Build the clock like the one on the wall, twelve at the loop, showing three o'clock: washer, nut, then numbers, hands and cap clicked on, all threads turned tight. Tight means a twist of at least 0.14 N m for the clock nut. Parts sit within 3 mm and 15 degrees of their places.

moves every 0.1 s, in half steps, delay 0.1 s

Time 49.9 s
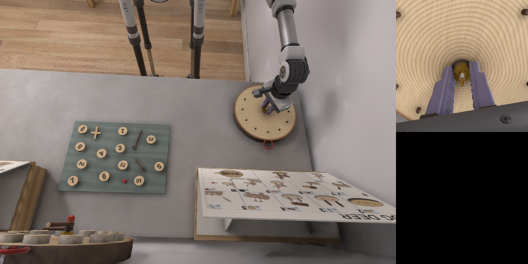C567 R575686351500600500476500597019e561612440

R502500500498626500500
R502500500498626500500
R502500500498624500500
R502500500498624500500
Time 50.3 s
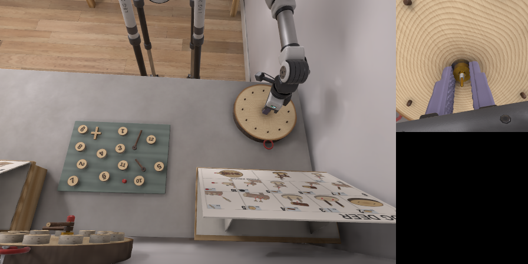C567 R575686351500600500558500581019e561613441

R502500500498618500500
R502500500498578500500
hold
R502500500500506500500
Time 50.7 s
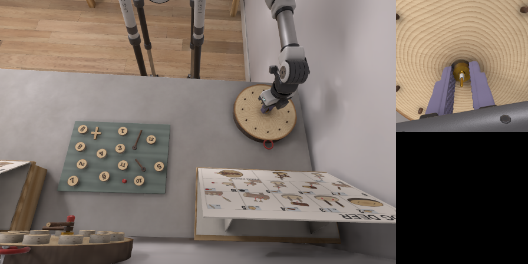C567 R575686351500600500592500538019e561614441

hold
hold
hold
R502500500500498500510
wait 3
